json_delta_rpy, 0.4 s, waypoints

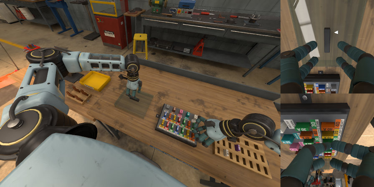R 371 -140 96, -2 44 -90, -100 -6 0, 0, tips 2 1 131, 19 14 107, -19 12 106, -19 -12 106. L 424 241 113, 0 0 -100, 100 6 0, 38, tips 19 27 131, 19 -27 131, -19 -27 131, -19 27 131. Base. Camera 119 35 587, 54 29 -79, 47 -88 0

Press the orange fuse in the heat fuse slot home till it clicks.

{"right": {"position": {"x": -0.8, "y": -7.8, "z": -4.4}, "rotation": {"roll": -14.1, "pitch": -5.8, "yaw": -0.1}, "thumb": {"thumb_x": -1.1, "thumb_y": 0.2, "thumb_z": 1.1}, "index": {"index_x": 0.0, "index_y": -0.6, "index_z": -0.6}, "ring": {"ring_x": 0.0, "ring_y": -0.1, "ring_z": -0.6}}, "left": {"position": {"x": -0.1, "y": 0.0, "z": 0.1}, "thumb": {"thumb_x": 0.0, "thumb_y": -0.3, "thumb_z": -0.8}, "index": {"index_x": 0.0, "index_y": -0.3, "index_z": 0.2}, "middle": {"middle_x": 0.0, "middle_y": -0.3, "middle_z": 0.2}, "ring": {"ring_x": 0.0, "ring_y": 0.3, "ring_z": 0.2}}, "base": {"forward": 0.0, "left": 0.1, "turn_left": 0.0}}
